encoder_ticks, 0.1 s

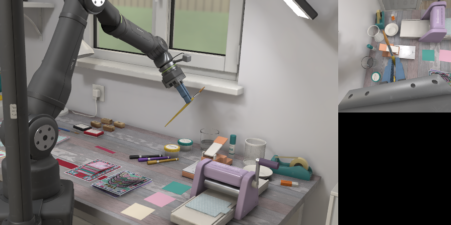R joints 44 34 78 -40 62 90, 376 -515 1027, -26 -54 -80, -90 44 -1, 8. Camera -1090 -169 1386, 95 -18 -27, -17 -98 5
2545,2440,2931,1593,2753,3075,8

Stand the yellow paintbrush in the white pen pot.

2586,2468,2905,1517,2725,3171,0
